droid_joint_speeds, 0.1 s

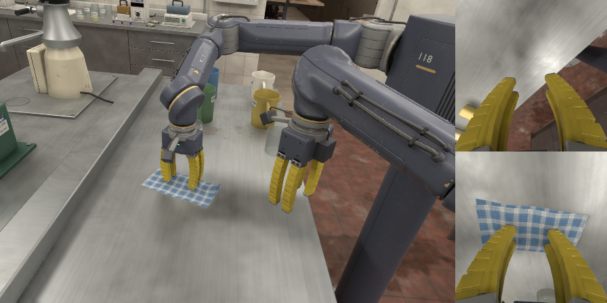R joints 87 46 -102 94 -120 91 -16, 613 -302 18, 0 0 -100, 62 -79 0, 53. L joints 86 17 -80 105 -135 124 148, 520 0 155, 0 0 -100, -97 -23 0, 51. Camera 909 320 542, -49 -70 -53, -84 53 9

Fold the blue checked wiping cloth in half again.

[-0.04, -0.03, 0.00, -0.06, 0.00, -0.03, -0.01, 0.52, 0.00, 0.00, 0.00, 0.00, 0.00, 0.00, 0.00, 0.55]
